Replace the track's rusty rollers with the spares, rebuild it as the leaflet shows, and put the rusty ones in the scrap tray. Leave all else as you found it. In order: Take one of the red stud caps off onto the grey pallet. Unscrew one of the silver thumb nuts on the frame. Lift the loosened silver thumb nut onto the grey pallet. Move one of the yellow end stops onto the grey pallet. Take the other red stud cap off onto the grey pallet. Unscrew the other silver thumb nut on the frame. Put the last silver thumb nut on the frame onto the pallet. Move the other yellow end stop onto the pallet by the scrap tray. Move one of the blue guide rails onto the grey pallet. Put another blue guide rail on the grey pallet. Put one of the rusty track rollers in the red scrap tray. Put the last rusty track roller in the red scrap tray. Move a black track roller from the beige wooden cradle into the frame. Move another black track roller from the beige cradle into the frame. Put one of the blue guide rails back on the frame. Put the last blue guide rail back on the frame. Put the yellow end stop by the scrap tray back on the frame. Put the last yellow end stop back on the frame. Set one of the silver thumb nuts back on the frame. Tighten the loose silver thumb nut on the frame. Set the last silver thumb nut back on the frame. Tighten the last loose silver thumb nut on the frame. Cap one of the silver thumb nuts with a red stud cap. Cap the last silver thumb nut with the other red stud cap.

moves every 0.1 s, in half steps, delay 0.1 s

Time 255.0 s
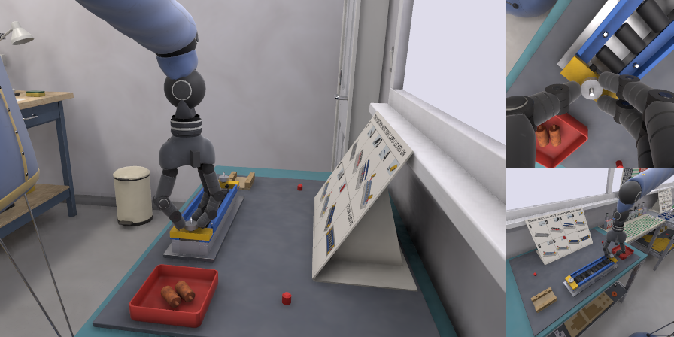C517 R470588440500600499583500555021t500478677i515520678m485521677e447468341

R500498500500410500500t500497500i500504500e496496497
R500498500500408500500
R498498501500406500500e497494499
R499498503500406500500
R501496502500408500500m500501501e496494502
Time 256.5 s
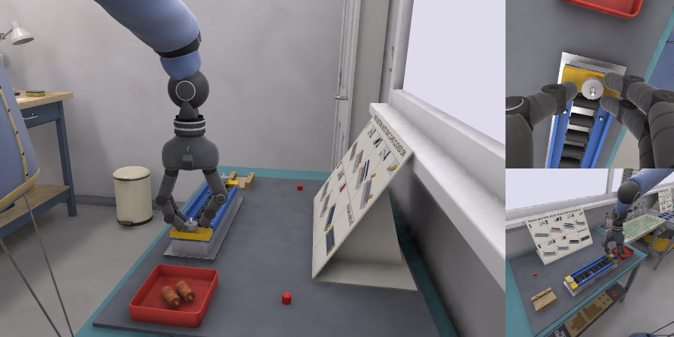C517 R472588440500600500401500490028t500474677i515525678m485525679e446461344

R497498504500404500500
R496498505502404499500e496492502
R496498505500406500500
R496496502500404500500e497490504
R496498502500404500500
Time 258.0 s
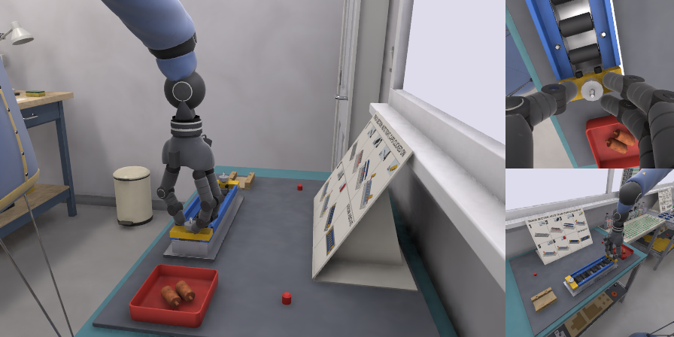C517 R470589440500600499590499457028t500474677i515525678m485525679e444451349

R498498501500496500500
hold
hold
R497498504500504500500t500505500i500495500m500494500
R497498504500514500500
R499496503500544500500t500505500i500495500m500494500e500504496
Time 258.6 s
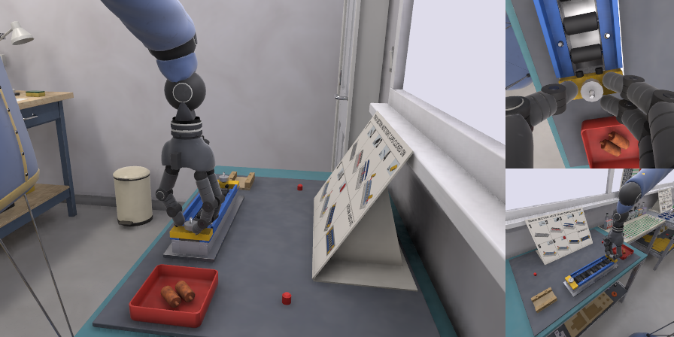C517 R470589441500600499592500460027t500475677i515524678m485524679e444452349

R499496503500576500500t500505500i500495500m500499499
R499496503500592500500t500501500i500495500
R499498503499596498500t500502499i500498499m500496499e504516491
R499500503499596498500t500508496i500494497m500490497
R500498504500594500500t500516494i500490496m500486496e503514494
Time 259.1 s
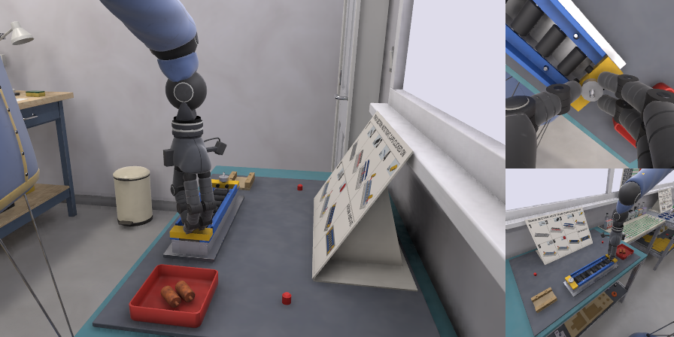C517 R471589441500600500546500411019t500478677i515519679m485520678e445454348

R499498503500594500500t500518493i500487495m500485495
R501496502500594500500i500487495
R501496502500596500500e501514490
R500496500500594500500
R500496500499594498500t500515494
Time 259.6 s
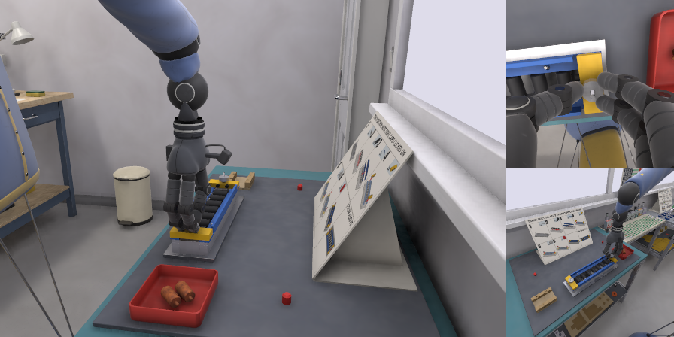C517 R471589441500600500458500409015t500481676i515518678m485518678e445457347

R500496500499594498500e502514492
R498496501500594500500
R498496501500592500500e500514491
R498496501500594500500
R498496501500586500500e501512493
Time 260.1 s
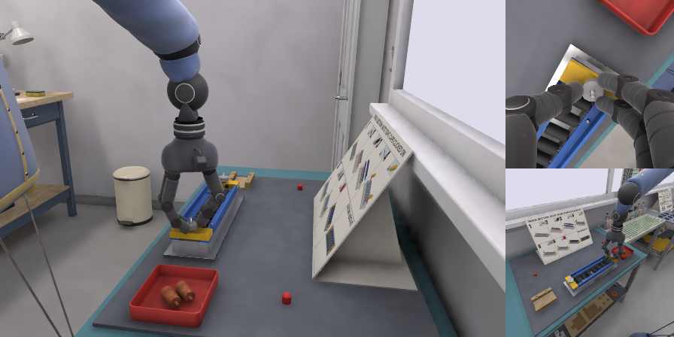C517 R472589440500600500403500476015t500481676i515518678m485518678e446461345

R498496501500572500500
R498496501500560500500
R498496501500558500500e500510496
R498496501500558500500
R499496503499558498500
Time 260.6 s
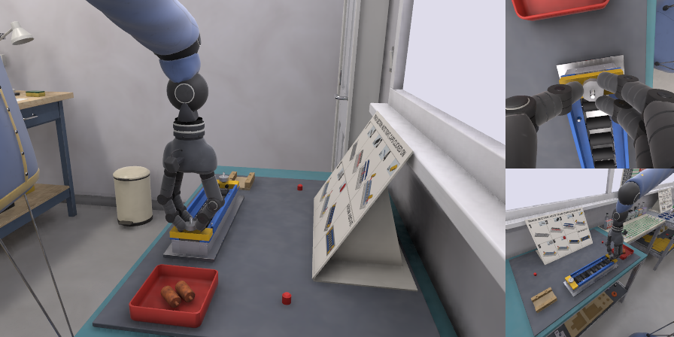C517 R471589440500600500409500542015t500481676i515518678m485518678e446463343

R499496503499558498500
R496496502500558500500e499508494
R498496501500560500500
R499496503500560500500
R499496503500548500500e500506496
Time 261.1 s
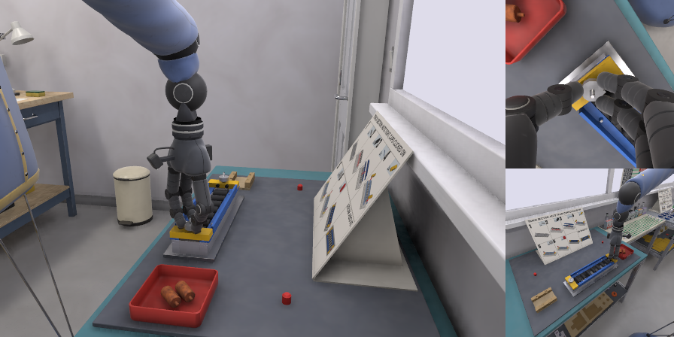C517 R471589439501600500445501584015t500481676i515518678m485518678e446465342

R499496503500532500500
R498498501500490500500
hold
hold
hold
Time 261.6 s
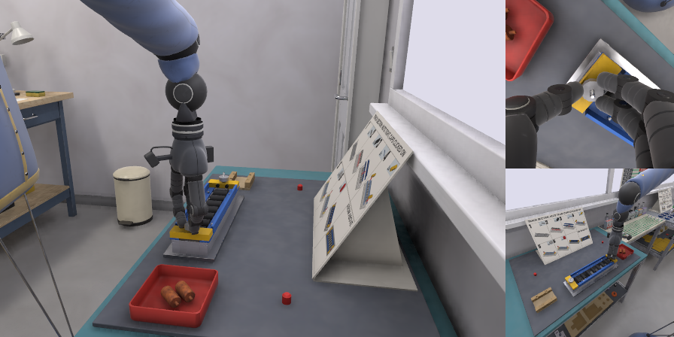C517 R471590439500600500458500591015t500481676i515517678m485518678e446465342

hold
Rt500510497i500493498m500491497
Rt500502500i500499500m500498500
Rt500499500i500501500m500501500
Rt500498500i500502500m500502500
Rt500496499i500503499m500503499
Rt500494500i500506500m500507500
Rt500494500i500507500m500507500
Ri500506500m500505500
R497496504i500502500m500501500
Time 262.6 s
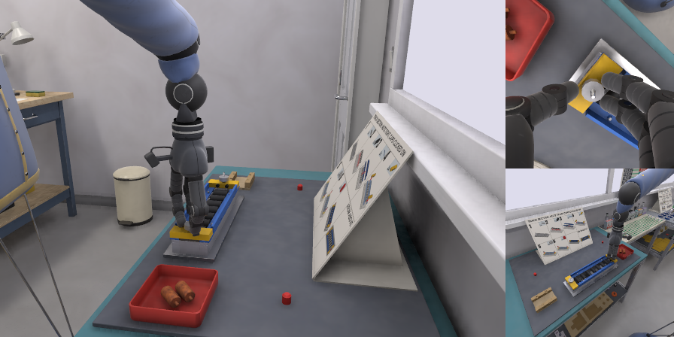C517 R471590439500600500458500591028t500474676i515524678m485525678e446465342

R497484504
R498464501
R503452496
R510454490
R533466473
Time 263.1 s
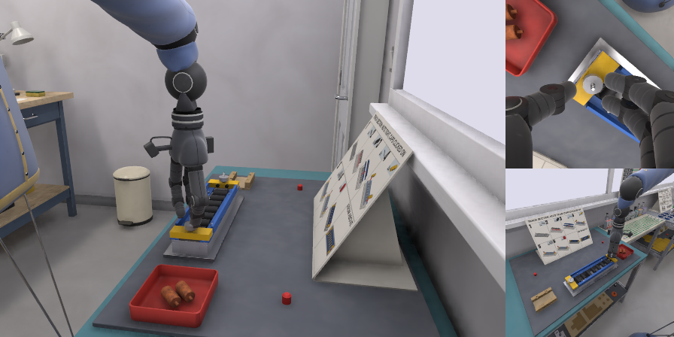C517 R471583439500600500458500591032t500472677i515526678m485526678e444462341

R557482450
R572492436e479508470
R575496429e481508474
R574496432e486512478
R574498432e490512482
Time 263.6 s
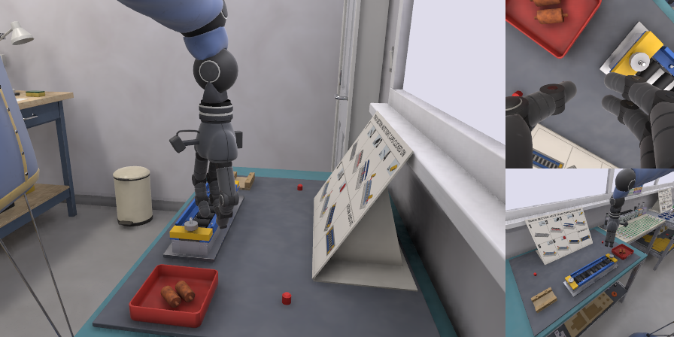C517 R487579425499600500458500591032t500472677i515526678m485526678e439463333

R577502433
R577508433
R572522436
R568540440
R554554452e515530503
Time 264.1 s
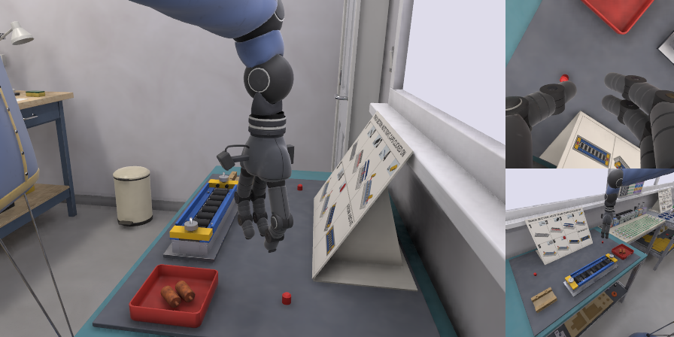C517 R509582406499600500458499591032t500472677i515526678m485526678e438467330

R532560471
R515552485
R505536497
R499518503
hold
